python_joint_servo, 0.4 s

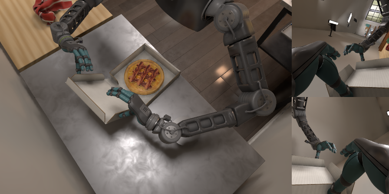R joints 37 34 -36 96 -47 47 76, 553 -18 1075, 41 82 -41, -33 55 77, 96, tips 15 -12 123, 21 102 126, 4 104 125, -13 104 122. L joints 32 61 -37 101 -16 48 57, 541 176 1071, 51 -76 -41, 25 59 -77, 96, tips 14 12 123, 21 -104 125, 4 -104 125, -12 -104 122. Torso joints 334. Base. Camera 649 450 1782, -26 -29 -92, -74 67 0
right.servo_j([0.644, 0.595, -0.635, 1.683, -0.813, 0.820, 1.330])
right.gripper.move(0.096)
right.move_thumb(0.015, -0.012, 0.123)
right.move_index(0.021, 0.102, 0.126)
right.move_middle(0.004, 0.104, 0.125)
right.move_ring(-0.013, 0.104, 0.122)
left.servo_j([0.553, 1.061, -0.644, 1.758, -0.286, 0.836, 1.001])
left.gripper.move(0.096)
left.move_thumb(0.014, 0.012, 0.123)
left.move_index(0.021, -0.104, 0.125)
left.move_middle(0.004, -0.104, 0.125)
left.move_ring(-0.012, -0.104, 0.122)
torso.move(0.334)
base.move(0.000, 0.000, 0.000)

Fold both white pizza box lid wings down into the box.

right.servo_j([0.516, 0.551, -0.536, 1.714, -0.650, 0.753, 1.367])
right.gripper.move(0.089)
right.move_thumb(0.016, -0.008, 0.125)
right.move_index(0.021, 0.106, 0.124)
right.move_middle(0.004, 0.105, 0.125)
right.move_ring(-0.013, 0.106, 0.122)
left.servo_j([0.392, 1.039, -0.522, 1.797, -0.051, 0.792, 0.996])
left.gripper.move(0.090)
left.move_thumb(0.017, 0.005, 0.125)
left.move_index(0.021, -0.105, 0.124)
left.move_middle(0.004, -0.106, 0.125)
left.move_ring(-0.012, -0.106, 0.122)
